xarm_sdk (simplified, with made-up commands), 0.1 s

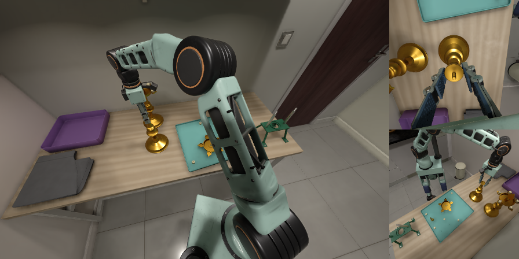R 390 488 1029, 0 0 -100, -82 -58 0, 38. Base. Camera -6 151 1504, 61 13 -78, 21 -98 0
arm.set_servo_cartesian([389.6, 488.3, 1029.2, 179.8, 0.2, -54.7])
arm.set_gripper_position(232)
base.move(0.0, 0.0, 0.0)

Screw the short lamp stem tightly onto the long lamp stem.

arm.set_servo_cartesian([388.8, 487.2, 1028.2, 179.8, -0.3, -82.1])
arm.set_gripper_position(3)
base.move(0.0, -0.1, 0.0)
